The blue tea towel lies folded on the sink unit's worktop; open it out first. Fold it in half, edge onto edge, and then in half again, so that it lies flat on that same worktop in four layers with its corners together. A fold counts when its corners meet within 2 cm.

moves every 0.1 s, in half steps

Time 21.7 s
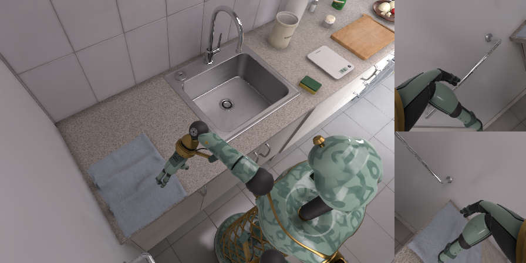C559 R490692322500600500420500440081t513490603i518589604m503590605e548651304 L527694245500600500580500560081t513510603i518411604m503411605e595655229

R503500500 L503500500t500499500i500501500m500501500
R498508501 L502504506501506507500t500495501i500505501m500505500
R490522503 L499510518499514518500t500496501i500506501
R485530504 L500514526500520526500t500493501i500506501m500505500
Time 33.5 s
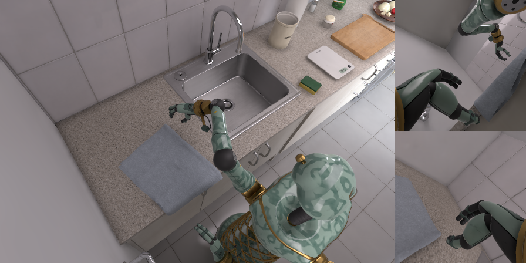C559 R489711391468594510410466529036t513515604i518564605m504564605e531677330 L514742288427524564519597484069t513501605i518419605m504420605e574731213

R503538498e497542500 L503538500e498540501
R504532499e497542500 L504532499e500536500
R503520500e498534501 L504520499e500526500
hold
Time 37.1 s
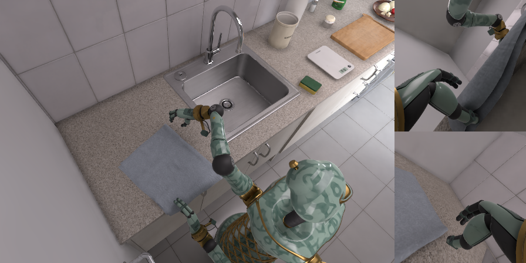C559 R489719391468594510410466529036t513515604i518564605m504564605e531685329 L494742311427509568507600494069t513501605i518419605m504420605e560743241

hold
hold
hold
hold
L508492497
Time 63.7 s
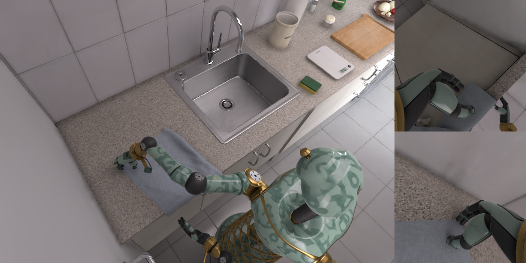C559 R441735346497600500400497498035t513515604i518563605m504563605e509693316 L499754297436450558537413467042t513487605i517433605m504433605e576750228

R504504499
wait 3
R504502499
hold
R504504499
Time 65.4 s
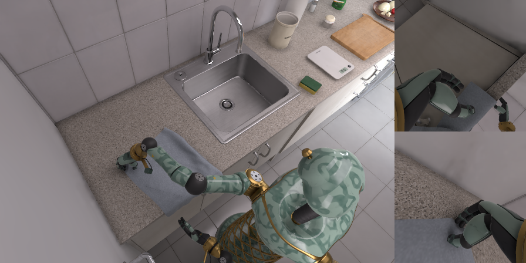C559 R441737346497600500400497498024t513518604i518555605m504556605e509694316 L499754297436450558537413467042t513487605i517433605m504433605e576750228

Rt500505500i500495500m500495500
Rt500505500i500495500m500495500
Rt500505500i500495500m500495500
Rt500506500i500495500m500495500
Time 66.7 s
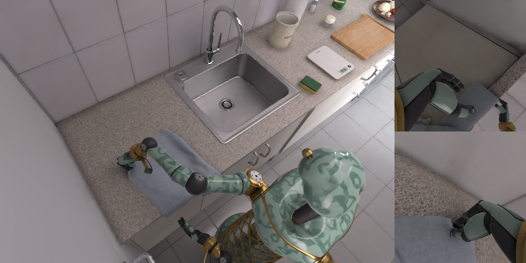C559 R441736346497600500400497498000t512530605i518540605m503540605e508694316 L499754297436450558537413467042t513487605i517433605m504433605e576750228

Rt506540476i495475484m501487491
Rm502487492
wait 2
Ri495475484
Rt506538477
R503494500
R503484500
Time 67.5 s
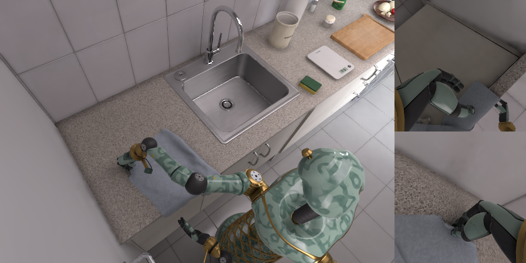C559 R441736346497600500400497498000t512531605i518540605m503539605e509694316 L499754297436450558537413467042t513487605i517433605m504433605e576750228

R504474499
R506468498
R506474498
hold
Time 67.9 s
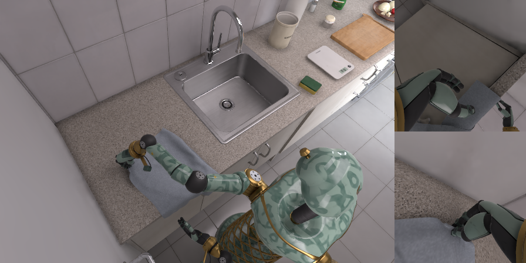C559 R441731346497600500400497498000t512531605i518540605m503539605e510692317 L499754297436450558537413467042t513487605i517433605m504433605e576750228

L503500500
hold
R504500499
hold
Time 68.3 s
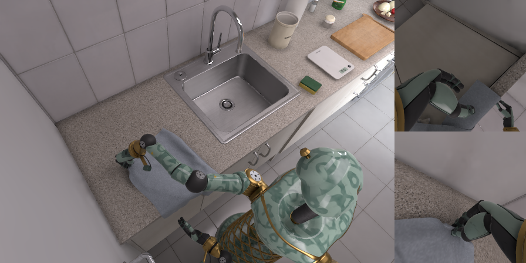C559 R441731346497600500400497498000t512531605i518540605m503539605e509692317 L499754297436450558537413467042t513487605i517433605m504433605e576750228

hold
hold
L486500501502498503500
L470502503504496505500
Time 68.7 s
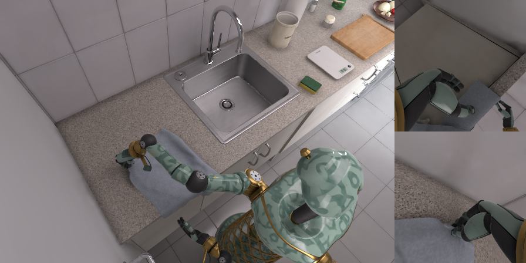C559 R441731346497600500400497498000t512531605i518540605m503539605e510692317 L498754297436450558538414467042t513487605i517433605m504433605e576751229

L467502506
L468500507501498504500
L473498514
L479498519
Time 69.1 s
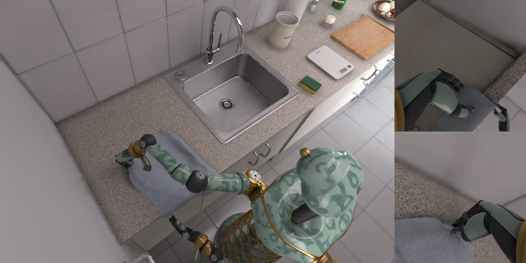C559 R441731346497600500400497498000t512531605i518540605m503539605e510692317 L489754299436447556541415466042t513487605i517433605m504433605e572751236

L482496519
L485494517
L493486511
L499480506
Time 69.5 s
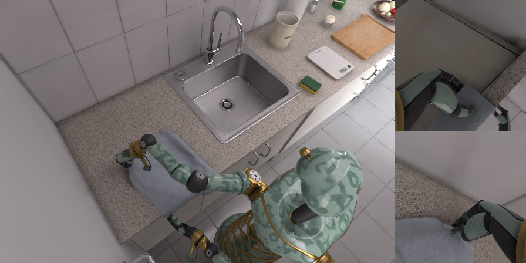C559 R441731346497600500400497498000t512531605i518540605m503539605e510692317 L485753303436447556541415466042t513487605i517433605m504433605e569749241

L503478500
L504476499
L504476499
L506478498
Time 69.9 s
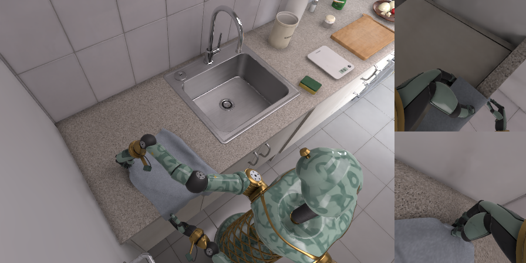C559 R441731346497600500400497498000t512531605i518540605m503539605e510692317 L485748303436447556541415466042t513487605i517433605m504433605e568745239

L509484493
L513490487
L516494485
L516496485
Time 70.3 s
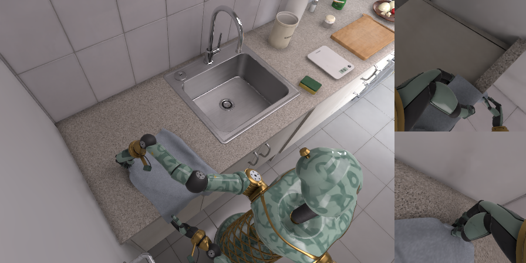C559 R441731346497600500400497498000t512531605i518540605m503539605e510692317 L487746301436447556541415466042t513487605i517433605m504433605e568744236

L511498489500500500500
hold
hold
hold
Lt500498499i500502500m500501500
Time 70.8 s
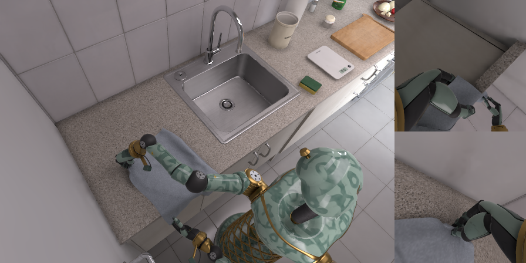C559 R441731346497600500400497498000t512531605i518540605m503539605e510692317 L488746300436447556541415466042t513487605i517433605m504433605e569744234

Lt500495499i500505500m500505500
Lt500495500
Li500505500m500505500
Lt500497500i500505500m500504500
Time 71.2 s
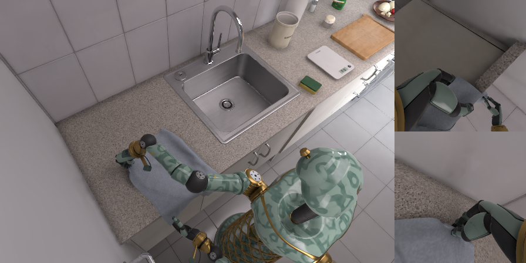C559 R441731346497600500400497498000t512531605i518540605m503539605e510692317 L488746300436447556541415466031t513483605i517439605m504439605e569744234

Lt500496500i500505500m500504500
Li500505500m500504500
Lt499496500i500505500m500504500
Lt499496500i500505500m500504500
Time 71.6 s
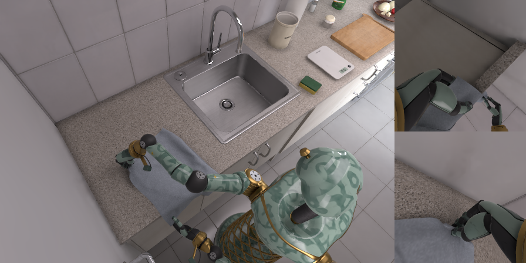C559 R441731346497600500400497498000t512531605i518540605m503539605e510692317 L488746300436447556541415466023t513479604i517444605m504443605e569744234

Lt500496500i500505500m500504500
Lt500496500i500505500m500504500
Lt500496500i500505500m500504500
Lt500496500i500505500m500504500
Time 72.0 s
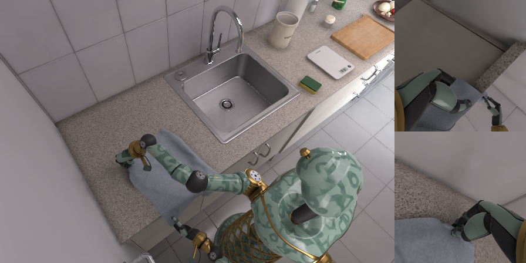C559 R441731346497600500400497498000t512531605i518540605m503539605e510692317 L488746300436447556541415466013t513475604i517450605m504447605e569744234

Lt500496500i500505500m500504500
Lt500495500i500506500m500505500
Lt500495500i500506500m500505500
Lt500495500i500506499m500505500
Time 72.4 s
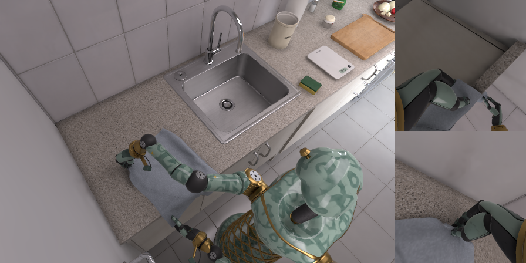C559 R441731346497600500400497498000t512531605i518540605m503539605e510692317 L488746300436447556541415466001t513469605i518457606m504454605e569744234

Lt500495500i500506498m500505500
Lt500495500m500505500
Lt500493500m500505500
Lt500497499i500501500m500505500
